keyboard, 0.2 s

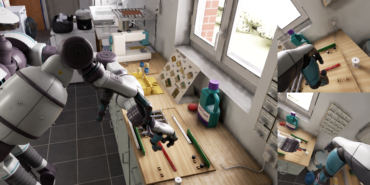R -46 437 570, 1 100 0, 100 -1 5, 119, tips 21 -14 152, 30 130 154, 6 130 155. L 128 803 800, 3 100 -3, -90 2 -44, 13, tips 24 -35 133, 26 -82 135, 9 -54 93. Base. Camera 922, 0 52 85, 100 -1 0

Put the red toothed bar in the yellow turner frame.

L> a1 B 31 -18 -0.1
